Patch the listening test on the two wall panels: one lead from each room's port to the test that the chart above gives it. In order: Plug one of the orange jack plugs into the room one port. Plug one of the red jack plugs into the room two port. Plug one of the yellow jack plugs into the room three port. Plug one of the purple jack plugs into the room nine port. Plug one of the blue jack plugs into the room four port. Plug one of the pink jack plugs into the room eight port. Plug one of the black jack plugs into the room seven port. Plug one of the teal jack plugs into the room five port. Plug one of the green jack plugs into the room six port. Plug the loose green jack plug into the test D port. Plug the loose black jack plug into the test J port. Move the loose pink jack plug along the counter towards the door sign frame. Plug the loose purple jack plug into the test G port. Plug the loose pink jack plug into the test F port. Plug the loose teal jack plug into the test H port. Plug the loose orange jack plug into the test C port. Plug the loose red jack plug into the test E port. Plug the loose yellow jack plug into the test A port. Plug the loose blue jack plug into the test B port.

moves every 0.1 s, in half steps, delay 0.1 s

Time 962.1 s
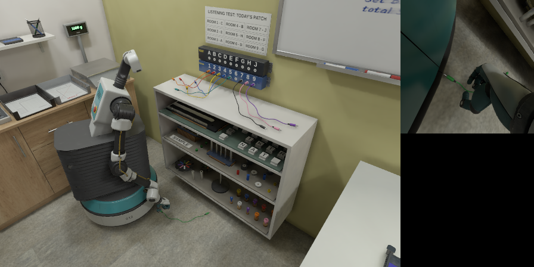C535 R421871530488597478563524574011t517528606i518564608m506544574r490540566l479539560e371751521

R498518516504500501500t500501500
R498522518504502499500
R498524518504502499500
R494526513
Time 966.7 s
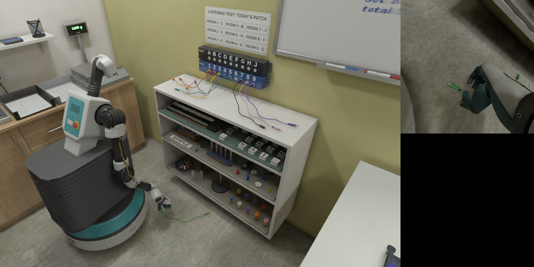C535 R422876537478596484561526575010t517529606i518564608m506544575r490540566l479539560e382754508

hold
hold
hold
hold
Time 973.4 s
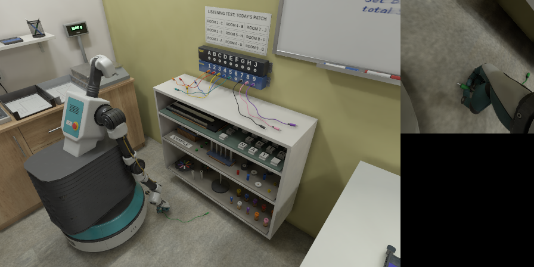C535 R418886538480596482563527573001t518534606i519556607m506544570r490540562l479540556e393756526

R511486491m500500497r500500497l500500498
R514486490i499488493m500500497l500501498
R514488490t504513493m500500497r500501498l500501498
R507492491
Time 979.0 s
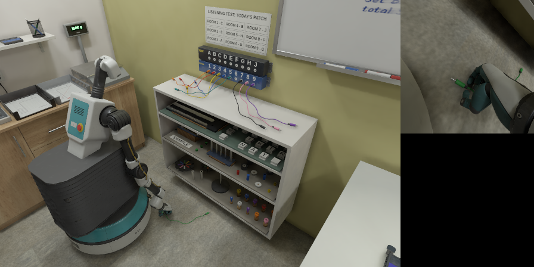C535 R423886532483597485565522572007t517531606i518563608m507543574r490540566l479539559e400756517

hold
hold
Rt500505500i500496501
hold
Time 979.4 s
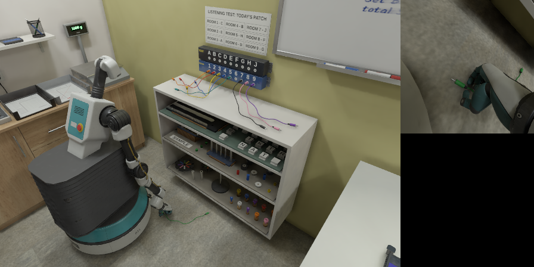C535 R424887532483597484565523572007t517531606i518562608m507543574r490540566l479539559e400756518

R496498497498500502500i501495500
Rt500502500i501495500
R494498497497500504500i501495500
R494498497495500503500t500497500i500495500e498502514
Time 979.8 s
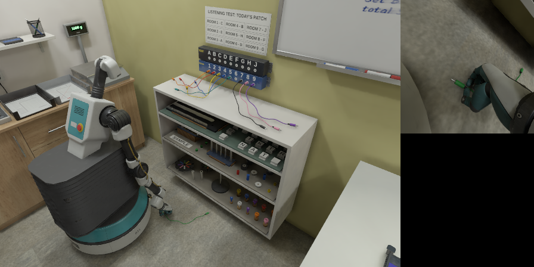C535 R424887532482597484565523572000t517536607i519556608m507543574r490540566l479539559e401756518

R494498497i500495500e496502512
Rt500501499i500499499m500500499e501502506
Rt501506498i501497498m500500497r500500498l500501498
Rt501509496i501496497m500500497r500500497l501500497
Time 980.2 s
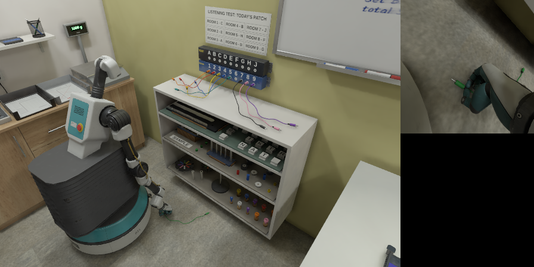C535 R423887532481597483565525572000t518535606i519552607m507543574r490540566l479539559e400756520

Rm500500497r500500497l501501497
Ri501495498m500500497r500500497l501501498
Ri501495497m500500497r500500497l500500498
R501496496500500500500m500500497r500500497l500500498e493502495
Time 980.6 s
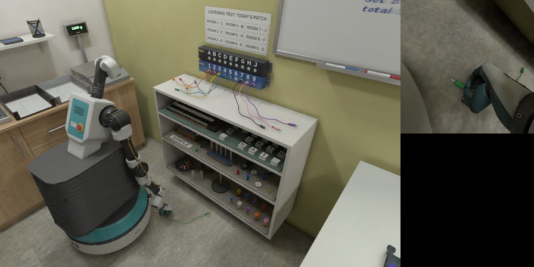C535 R423887532482597483565525572000t518536606i520552607m507543569r490541562l479540556e400756520

R503492494m500500497r500500497l500500498e484502488
R507488493500500498500e484500484
R511486493502500498500i501494497m500500497r500501497l500501498e488498482
R512488489t500504498i500496498m500500497e491500481
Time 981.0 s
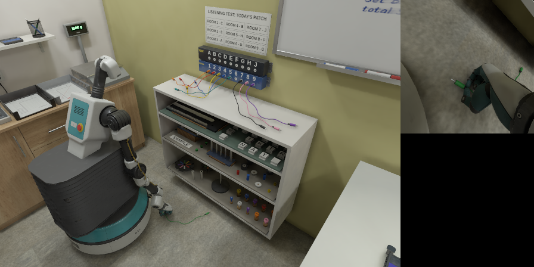C535 R425886531482597484565524572000t518536606i519553607m507543566r490540559l479540553e397756517

R512488487t500502499i500498498m500501498e492500483
R507490493m500501500r499501500
Rm500501501r499501501l500500501
Ri500497499m500500502
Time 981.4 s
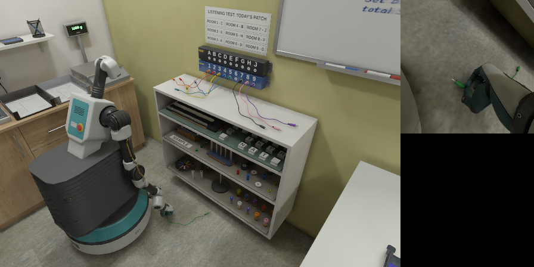C535 R427884529482597484565524572000t518536606i519553607m507544564r490542557l478541552e396756513

R500496500
hold
hold
R505488495
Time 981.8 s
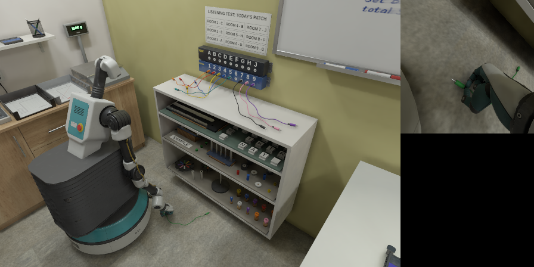C535 R427884529482597484565524572000t518536606i519552607m507544565r490542558l478541553e396756514

R512480489
R512476486502500502500
R514472486504502503500
R514470486505502505500
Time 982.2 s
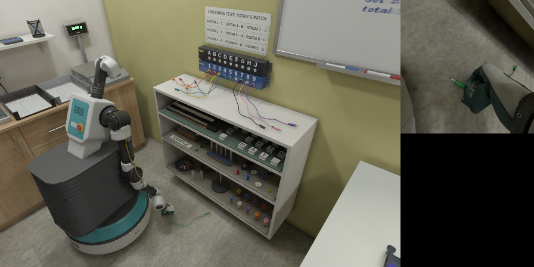C535 R429881527481597485565524572000t518536606i519552607m507544566r490542558l478541553e394755509

R512472487505502507500
R509476491505502505500
R507480493504502503500
R505486497
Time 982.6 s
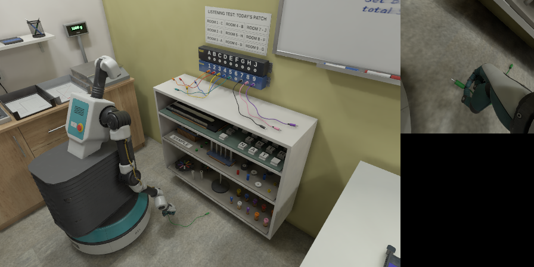C535 R431876524477597489565524572000t518536606i519552607m507544566r490542558l478541553e393753500

hold
hold
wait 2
R515480508
R532464515502500500500
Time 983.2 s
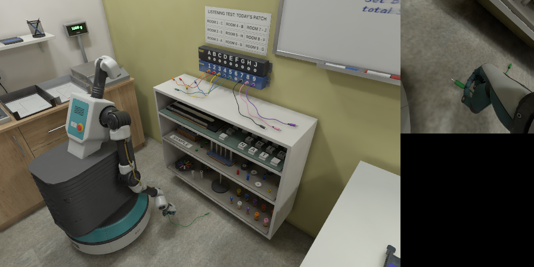C535 R432875524477597489565524572000t518536606i519552607m507544566r490542558l478541553e393752498

R548448521502500498500
R553442523502500498500t500503500i501496498r500500501
R560436531503500496500
R562438533503500494500
